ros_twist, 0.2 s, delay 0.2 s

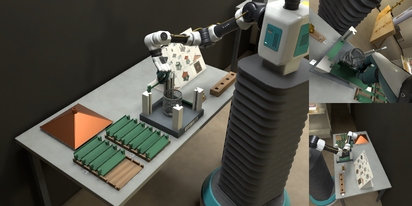R 406 -403 206, 22 -4 -98, -26 96 -9, 0, tips 15 40 124, 24 52 126, 6 54 125, -10 43 55, -22 42 51. Base. Camera 1303 949 1222, -43 -69 -58, -85 53 1

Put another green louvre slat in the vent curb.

twist: {linear: {x: 0.001, y: -0.006, z: -0.082}, angular: {x: 0.31, y: 0.12, z: 0.00}}
gripper: {position: 0.000}
thumb: {thumb_x: 0.000, thumb_y: 0.000, thumb_z: 0.000}
index: {index_x: 0.000, index_y: 0.000, index_z: 0.000}
middle: {middle_x: 0.000, middle_y: 0.000, middle_z: 0.000}
ring: {ring_x: 0.000, ring_y: 0.000, ring_z: 0.000}
little: {little_x: 0.000, little_y: 0.000, little_z: 0.000}
cmd_vel: {linear: {x: 0.000, y: 0.000}, angular: {z: 0.00}}
